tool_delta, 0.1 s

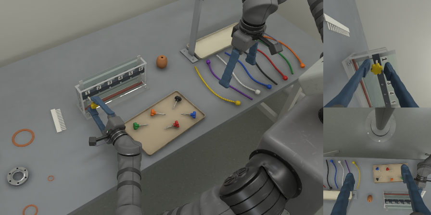R 267 741 760, 0 100 0, -69 0 -73, 124. L -206 1021 842, -58 0 82, 31 -92 22, 37. Camera 1118, 4 77 63, 100 -5 0

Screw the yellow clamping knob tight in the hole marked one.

L500500501500500550483
